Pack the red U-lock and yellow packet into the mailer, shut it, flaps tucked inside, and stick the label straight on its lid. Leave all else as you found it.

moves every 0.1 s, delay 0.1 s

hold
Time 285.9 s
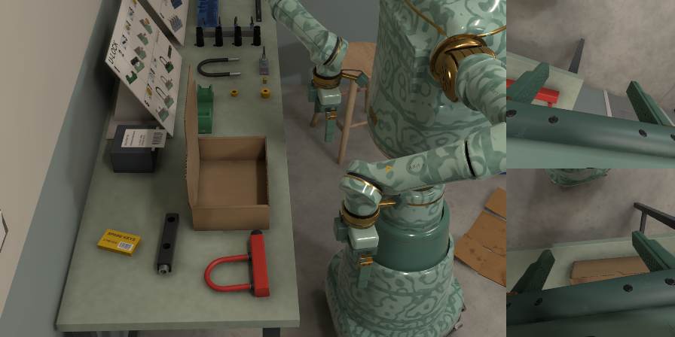C543 R538761582500600500517500401110e509699648 L546761470500600499517499401110e610671463

R500499500 L500499500
Re499501500 Le500500501
R501500500 L501500500
Re499503500 Le500500501
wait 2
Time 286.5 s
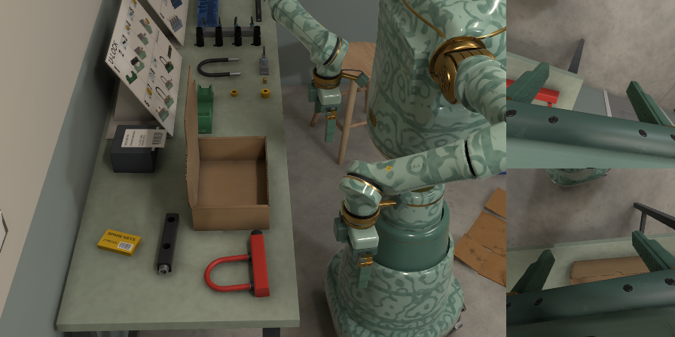C543 R538761582500600500517500401110e508699647 L546761470500600499517499401110e610671463

hold
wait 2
B500504496
B500509489
L500500499 B500515482
B500521476
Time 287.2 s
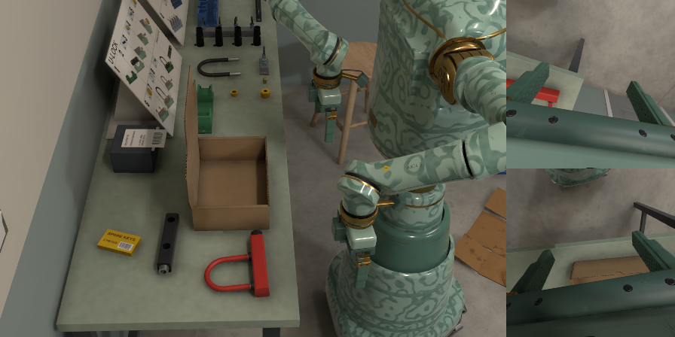C543 R538761581500600500515500401110e509700647 L545760469500600499515499401110e608671461

B501527470
B501532464
B501537458
B502540454
B502543451
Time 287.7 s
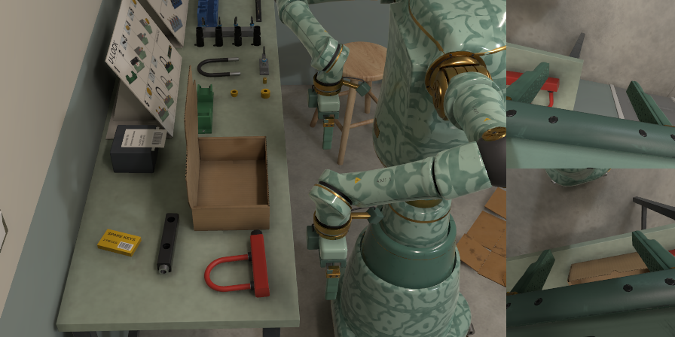C543 R538761574500600500503500400110e518700643 L531760462500600499503499400110e592671447

B502546448
B503548446
B503549445
B502549445
B502548446
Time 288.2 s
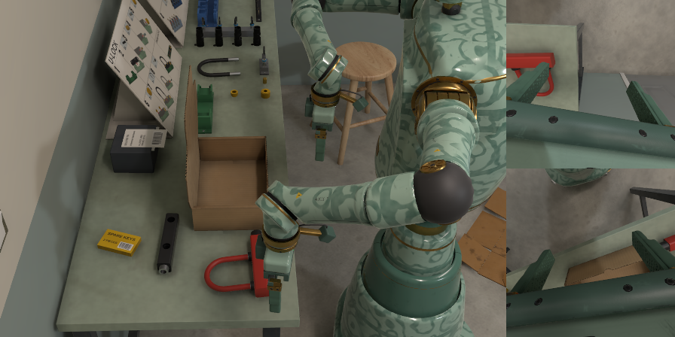C543 R537761564500600500485500401110e530700635 L509760455500600499485499401110e563671427

B502546448
B502543451
R500500501 B502540454
B501537458
B501532464
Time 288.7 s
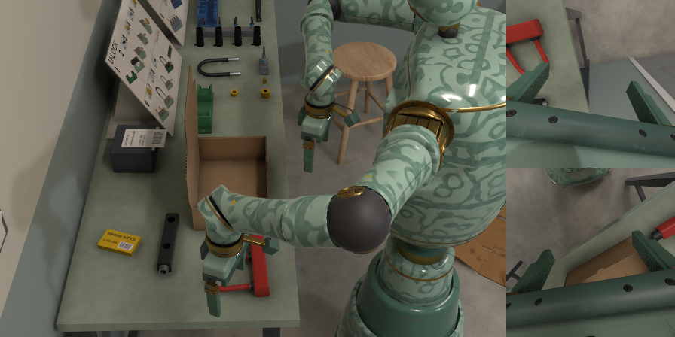C543 R532761553500600500464500407110e539700625 L481761452500600499464499407110e532671414

B501527470
B500522476
B500516482
B500509489
hold
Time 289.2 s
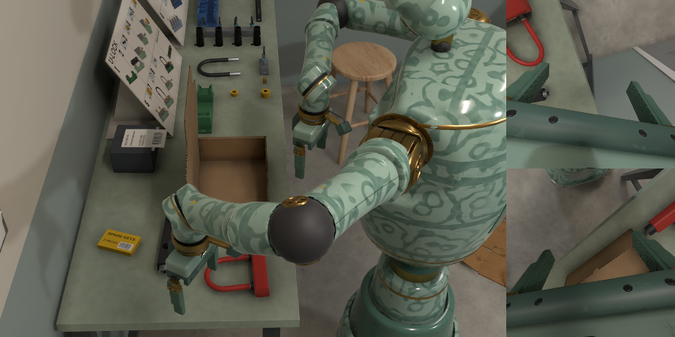C543 R529761547500600500454500411110e544700618 L468761453500600499454499411110e514671410

hold
hold
hold
hold
hold
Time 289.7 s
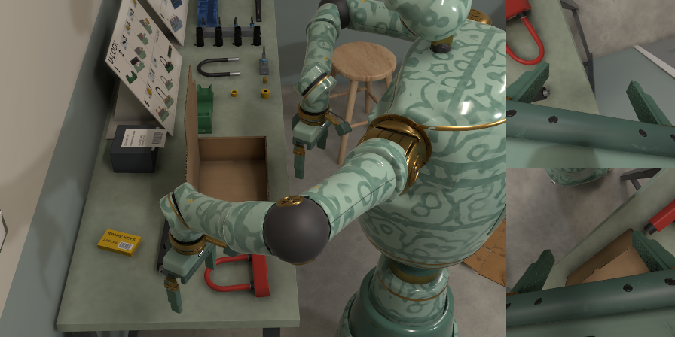C543 R529761547500600500453500412110e545700618 L467761453500600499454499411110e513671410

L498500498500498500500
L495502495501496501500e503511494
L492506493502494501500e504518491
L489509492503492500500e504521491
L488512492504491500500e503527492
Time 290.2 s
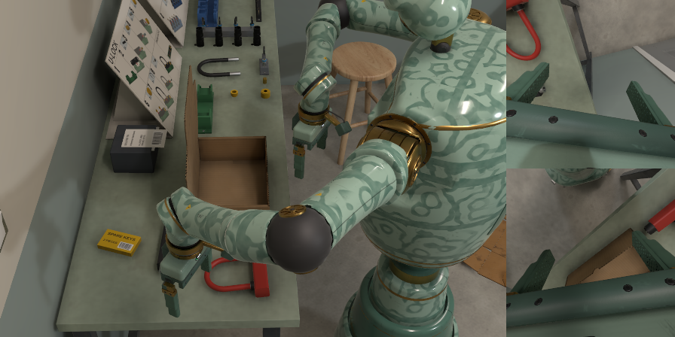C543 R529761547500600500453500412110e545700618 L465761452499600500457500410110e514675408

L487516495504490500500e500534494
L485519500504490499500e498539496
L484522506504492498500
L483523515503494497500
L482522522502496497500e482538516
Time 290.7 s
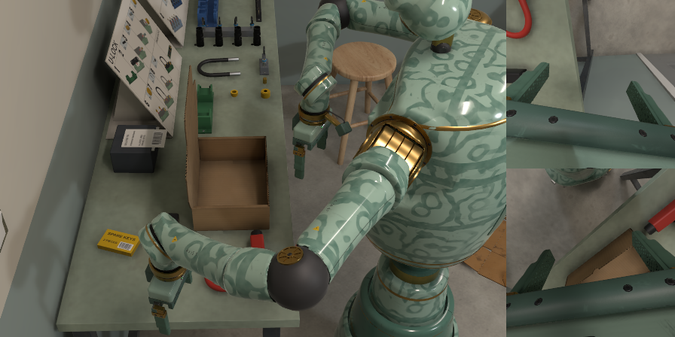C543 R529761547500600500453500412110e545700618 L458770449500600508474508404110e513694406

L480518528501498498500e478531522
L478512534499500499500e476526527
L479508536498501500500e474519531
L478501536497502501500e474511532
L479496533495503502500e476505532
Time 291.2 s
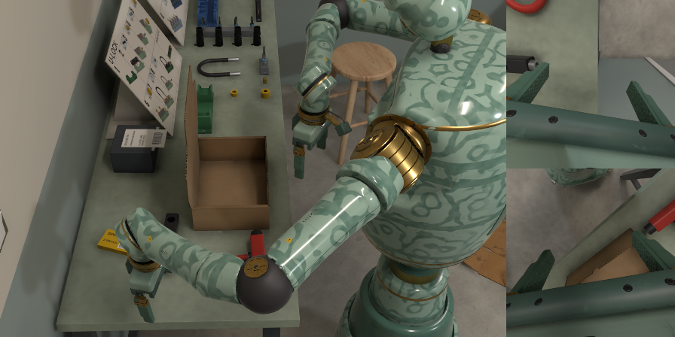C543 R529761547500600500453500412110e544699618 L445781464504599510479511403110e501711418

L481492529495504503500e478500530
L483490525496503503500e482496526
L486490519496502503500e487497521
L490492513497502503500e491498515
L495495507e496498507
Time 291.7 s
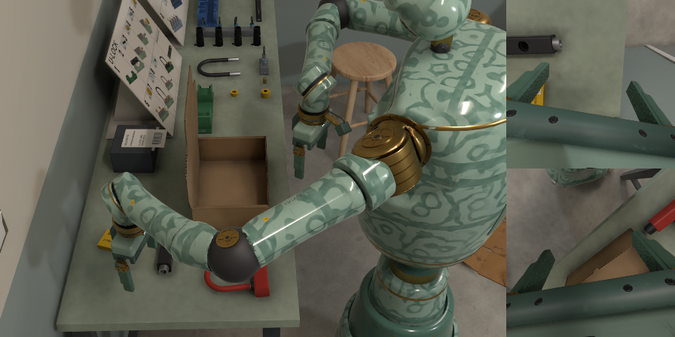C543 R529761547500600500453500412110e544700618 L435777479501600502474502404110e489711434

hold
hold
R501499502500500500496 L500500500
R502496510500503500500 L498498504
R503492521500506500492 L496495510499500500493
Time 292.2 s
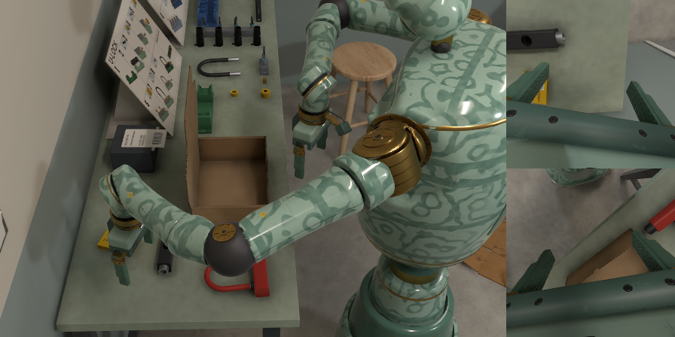C543 R529761547500600500453500412109e545699618 L433776481500600500473500404110e488711435

R505488534500509500500 L493492516
R508485544500512500491 L491491520500500500490
R509484547500513500500 L490490521
R508484547500513500492e537492534 L490491521500500501496
R507484547501513499500e538492531 L490491520
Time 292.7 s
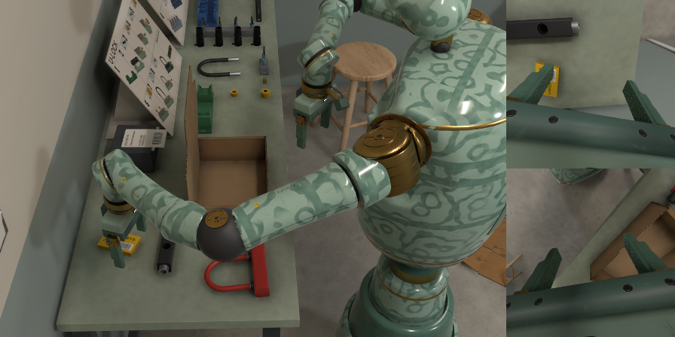C543 R531754567500600499438499422089e557695634 L429772489501600500473500404099e484710444

R507484547501513499491 L490491521500500500496
R508483547500514500500 L490490521
R508483547500513500492 L490490521500500501495
R508483547501513500500 L490490521
R508484547501513500492 L490490521500500500496
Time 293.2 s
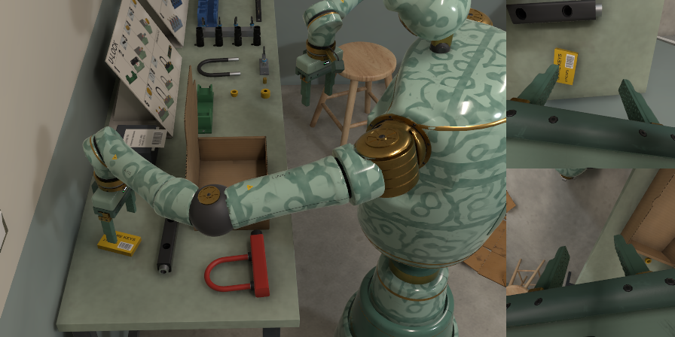C543 R534746593500600499420499440064e580690650 L422767501500600500473500404086e480709458

R507484547501513499500 L489490521
R507484548501513499492 L489491521500501501496
R507484546500513500500 L490491520
R507485542500512500497 L491491518
R506489531501509500500 L493493514
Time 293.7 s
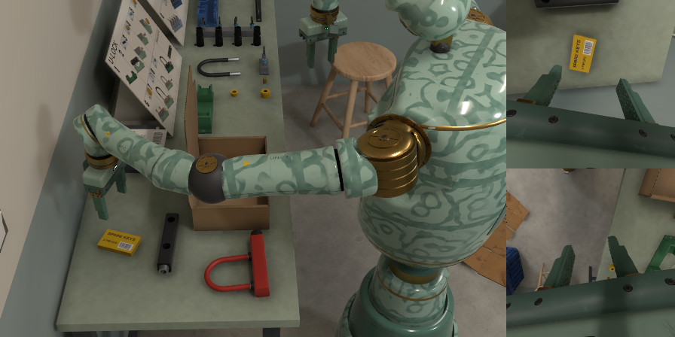C543 R537737619500600499408500461048e600686655 L416762512500600500472500404078e478706475

R503493519501506500500 L495496509
R501496509 L497498503
L499499500
hold
hold
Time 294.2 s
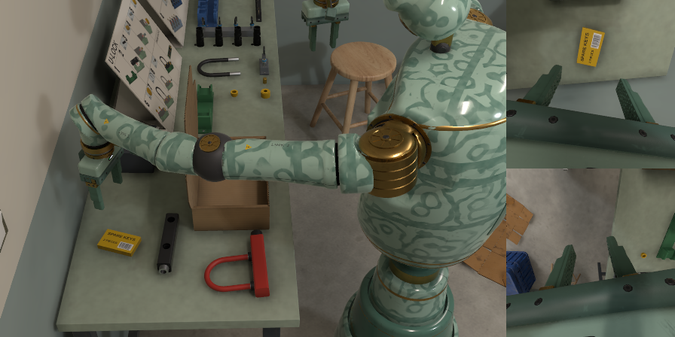C543 R538733629500600500404500471045e606685656 L414760516500600500472500404078e479703485

L501500500
R500504500e498506501 L501505500e500507500
R500512499500500499500e498514501 L500512500e499517500
R500520500e498519502 L500520500e497526499
R499522500e499521502 L499522500e497528497
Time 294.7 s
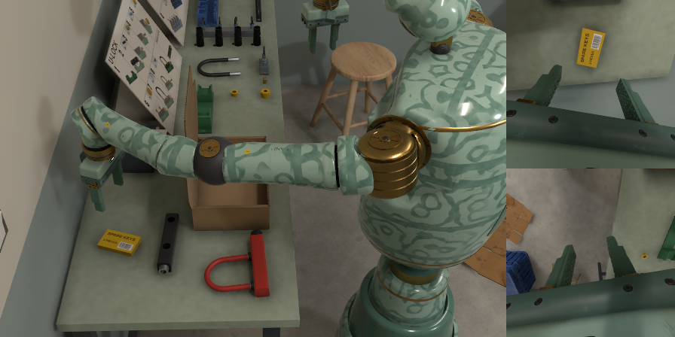C543 R539735629500600500404500470045e605687656 L414762517500600500472500404078e479706485

R500519500e499520502 L500520500500499500500e496525496
R501516500e499519502 L501517499e496524495
R501515500e499518502 L501515499500500500500e496523495
R500515499e499517502 L500515499e496522496
R500515499e499517502 L500515500e496522496
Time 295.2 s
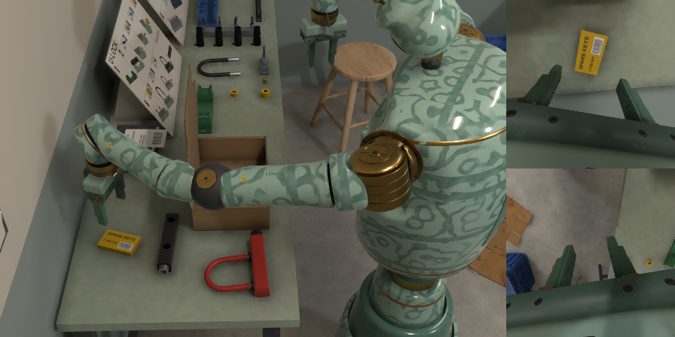C543 R538746629501600500404501471045e604698658 L414773517500600500472500404078e477721482

R500516500e499518503 L501516500e496523496
R501516500e499518503 L501515500e496522496
R501516500e499518503 L500515499e496522496
R501515500e499519503 L500515500e496523495
R501515499e499520503 L501515500e495524494
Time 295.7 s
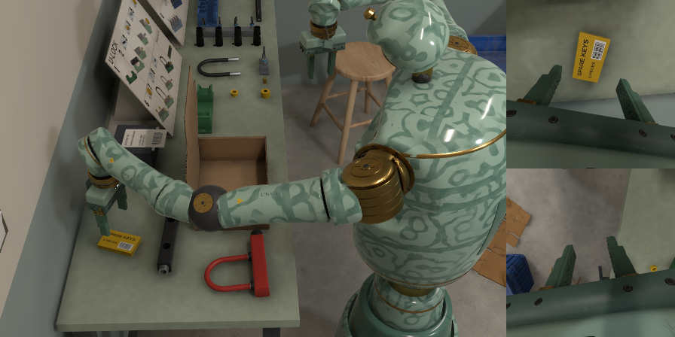C543 R538756629501600500404501470045e603708659 L414783516500600500472500404078e475733480

R501511499e498519503 L501511499e494523493
Re499511502 Le497513496
L500499500
hold
hold
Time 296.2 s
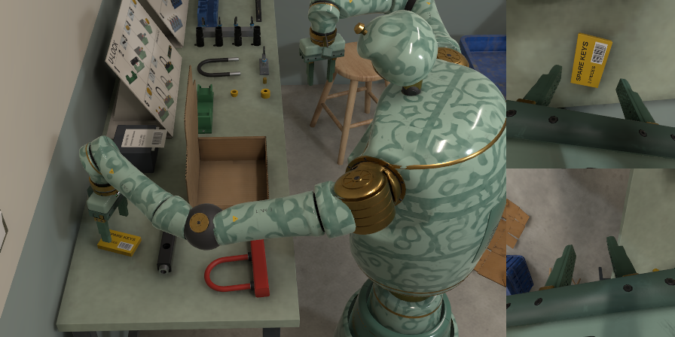C543 R538760629500600500404500471045e603715660 L413787517500600500472500404078e473742477

hold
L500508500
L500515501
L500523501
L500527501
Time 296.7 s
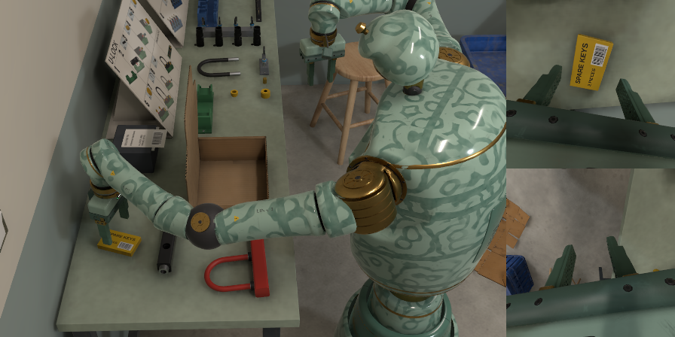C543 R539760629501600500404501470045e603715660 L414791517500600500472500404078e474743478

L500525501
L500520500
R501500499500500501500 L500513500
L500507500
L501503499
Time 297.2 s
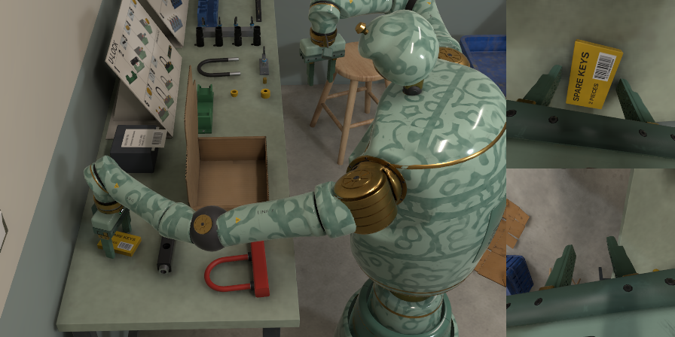C543 R538760629500600500404500470045e603716660 L413802517501600500472500404078e475747480

hold
R500500500
L500501500500500500460
L500501500500500500460
L501502499500500500460
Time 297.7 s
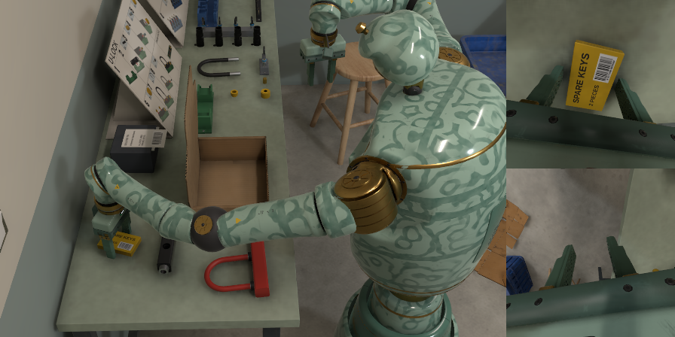C543 R539761628500600500404500470045e603716660 L413803517500600500472500404057e475747480

L500502499501500500490
L500502499500500500490
L500502499500500500490
hold
hold
hold
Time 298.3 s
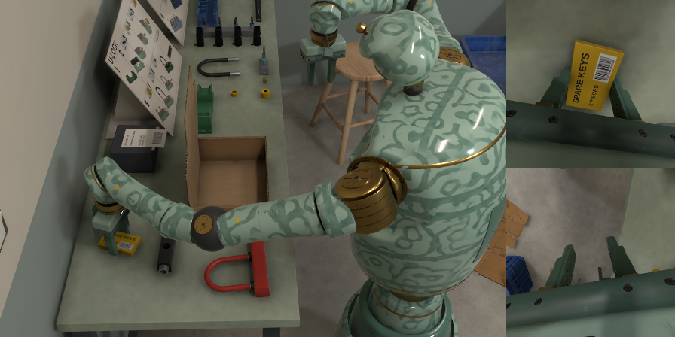C543 R539761628500600500404500470045e603716660 L413803517500600500472500404053e475747480

hold
L500490499
L501477499
L502461498
L504453496500499500500
L509458490500497500500
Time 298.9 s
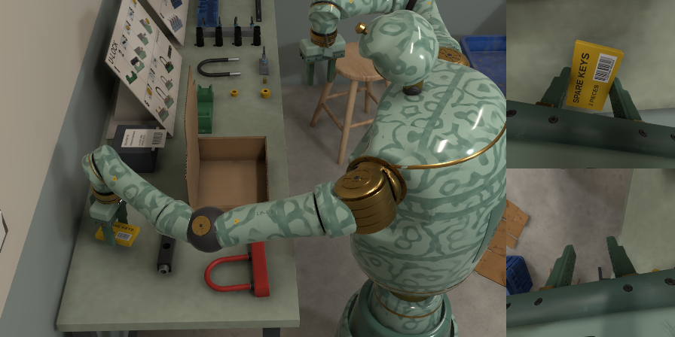C543 R538761628500600500404500470045e603716660 L414794517500600500472500404053e474745478

L517469481500495500500
L526483470500492499500
L533493463500490498500
L537498460500489498500
L538499459500488498500
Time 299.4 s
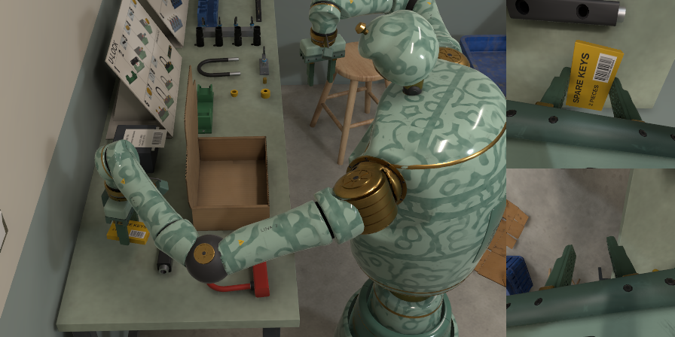C543 R538761628500600500404500470045e603716660 L424780505498600500483500401053e476743457

L538499460500489498500
L535499463500490498500
L526500472500492498500
L516500482500495499500
L508499492
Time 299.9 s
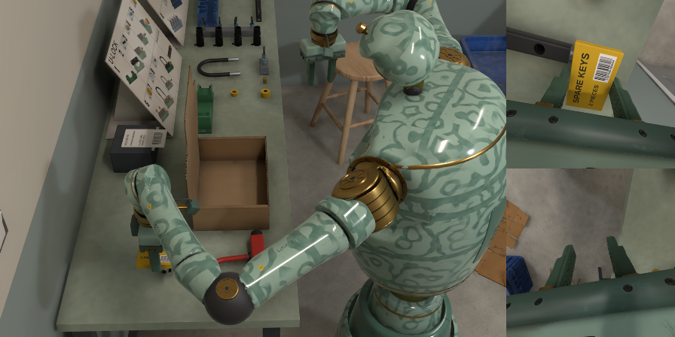C543 R539761628500600500404500471045e603716660 L444779486499600500503500400053e487738430

L503499497500499499500
hold
L500500500
hold
hold
B500498502
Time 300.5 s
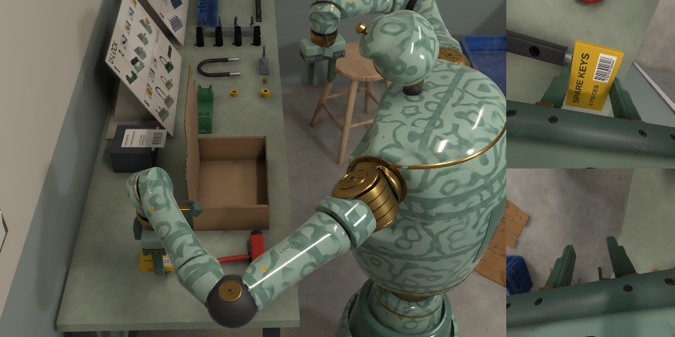C543 R538761628500600500404500470045e603716660 L445779484500600500505500400053e488737428

B499491511
B497482523
B496473535
B496464545
B495457553
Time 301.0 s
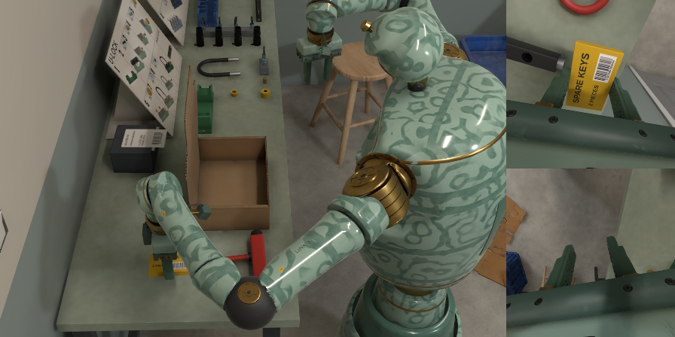C543 R536761630500600500407500464045e598716666 L452779481500600500511500401053e499737427

B495452560
B495449564
B494448566
B494448565
B495450562
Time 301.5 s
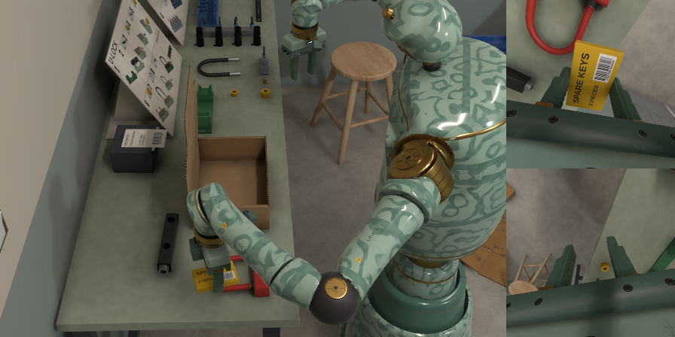C543 R526761637500600500417500444045e578716686 L479779472500600500534500406053e536737431

B495455557
B495461549
B496468540
B497477529
B498486516
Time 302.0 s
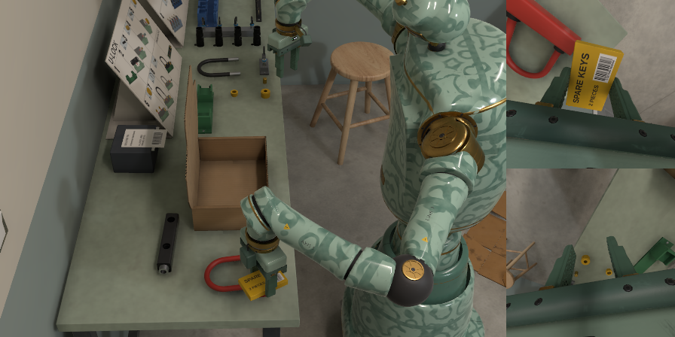C543 R516761641500600500429500429045e557716700 L501779470500600500551500414053e567737441

hold
hold
hold
hold
hold
